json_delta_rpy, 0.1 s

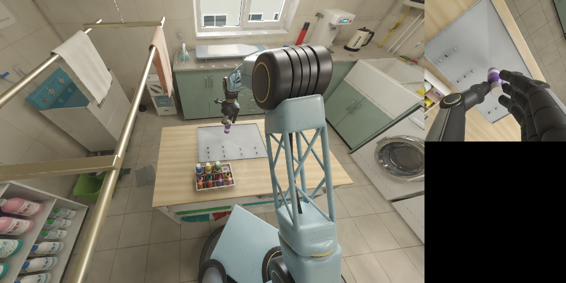R 644 500 188, 6 0 -100, 100 -1 6, 21, tips 0 -21 176, 30 16 178, 0 23 179, -30 19 177. Base. Head 31 53. Camera 4 242 875, 51 31 -80, 51 -86 0

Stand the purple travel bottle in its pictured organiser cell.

{"arm": {"position": {"x": -17.9, "y": -8.9, "z": 7.2}, "rotation": {"roll": -0.1, "pitch": -0.2, "yaw": 0.0}, "grip": 0.04}}
